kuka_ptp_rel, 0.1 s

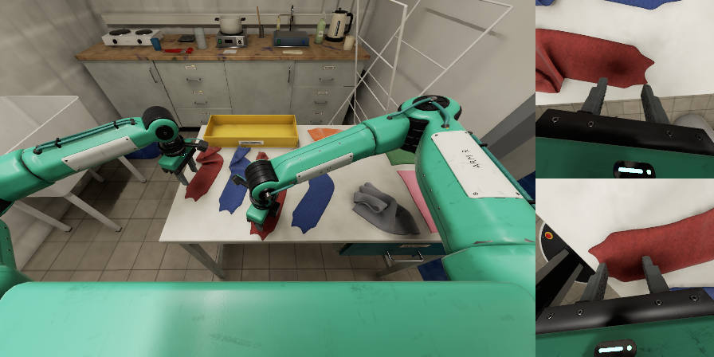R joints 90 15 -106 121 -99 77 43, 382 13 894, 1 0 -100, 90 -43 1, 50. L joints 75 56 -79 115 82 -92 -48, 523 273 943, 0 0 -100, -97 26 -1, 50. Torso joints 641. Base. Head 0 52. Camera 131 2 1425, 62 0 -79, 0 -100 0

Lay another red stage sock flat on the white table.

R: PTP_REL {A1 0.80, A2 0.77, A3 0.83, A4 -0.20, A5 1.29, A6 0.45, A7 -1.47}
